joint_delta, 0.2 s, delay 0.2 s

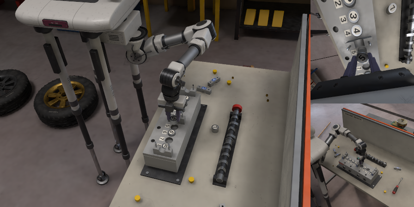R joints -14 109 83 116 70 88 -14, 526 -311 998, 0 1 -100, 100 1 0, 33. Torso joints 621. Base. Camera 891 -1220 1997, -32 66 -68, 93 34 -11

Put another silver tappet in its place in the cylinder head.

R503485528513526479492489 B500500500
